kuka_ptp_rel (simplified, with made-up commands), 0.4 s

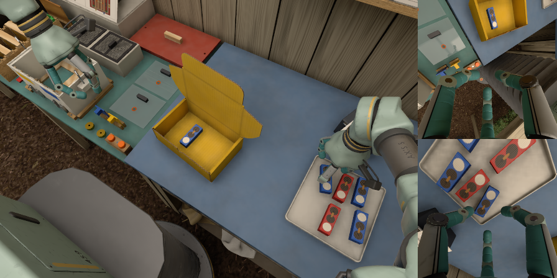R joints 101 43 -122 76 -99 82 73, 573 -348 876, 0 0 -100, -36 93 0, 57, tips 0 -36 147, 31 18 146, -31 18 147. L joints 99 68 -83 122 -93 99 -61, 376 240 1041, -4 -42 -91, 8 -90 42, 34, tips 0 25 147, 21 -12 147, -22 -13 147. Torso joints 343. Base. Camera 208 -245 1524, 37 29 -88, 54 -84 -5

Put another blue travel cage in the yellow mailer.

R: PTP_REL {A1 -4.01, A2 -0.72, A3 0.63, A4 -2.53, A5 -0.02, A6 -2.99, A7 0.01}
R: GRIP(50.3)
R: SET_thumb({thumb_x 0.0, thumb_y 2.1, thumb_z 0.0})
R: SET_index({index_x -2.1, index_y -1.0, index_z 0.1})
R: SET_middle({middle_x 2.2, middle_y -1.0, middle_z 0.1})
L: PTP_REL {A1 -0.01, A2 -0.05, A3 -0.01, A4 -0.07, A5 -0.01, A6 0.01, A7 -0.03}
L: GRIP(34.4)
